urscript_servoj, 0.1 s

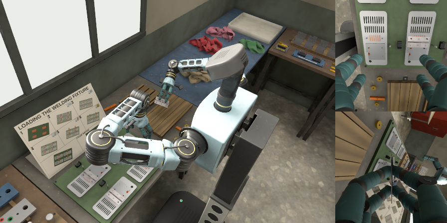R joints 69 61 -89 82 -32 78 55, 434 -192 153, -28 85 -44, -45 29 85, 0, tips 19 -5 130, 19 7 131, -19 7 131, -19 -5 131. L joints 101 44 -100 126 -85 84 81, 361 114 190, -1 1 -100, 100 0 -1, 87, tips 19 51 131, 19 -51 131, -19 -51 130, -19 52 131. Torso joints 765. Base. Camera -126 741 1139, 35 -62 -70, -81 -57 10
servoj([1.1967, 1.0611, -1.5494, 1.4284, -0.5635, 1.3669, 0.9643]) # right
rq_move(255) # right
set_thumb([0.019, -0.005, 0.130]) # right
set_index([0.019, 0.007, 0.131]) # right
set_middle([-0.019, 0.007, 0.131]) # right
set_ring([-0.019, -0.005, 0.131]) # right
servoj([1.7549, 0.7678, -1.7520, 2.1974, -1.4900, 1.4611, 1.4132]) # left
rq_move(57) # left
set_thumb([0.019, 0.051, 0.131]) # left
set_index([0.019, -0.051, 0.131]) # left
set_middle([-0.019, -0.051, 0.130]) # left
set_ring([-0.019, 0.052, 0.131]) # left
set_torso([0.765])
set_base([0.000, 0.000, 0.0000])

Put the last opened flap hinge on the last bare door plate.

servoj([0.9910, 1.1105, -1.5151, 1.6237, -0.2309, 1.1099, 1.0186]) # right
set_thumb([0.019, 0.009, 0.123]) # right
set_index([0.019, -0.015, 0.117]) # right
set_middle([-0.019, -0.015, 0.117]) # right
set_ring([-0.019, 0.018, 0.117]) # right
servoj([1.7560, 0.4353, -1.7077, 1.9413, -1.4359, 1.4602, 1.4882]) # left
set_index([0.019, -0.052, 0.131]) # left
set_middle([-0.019, -0.051, 0.131]) # left
set_ring([-0.019, 0.051, 0.131]) # left
set_base([0.000, 0.000, -0.0002])
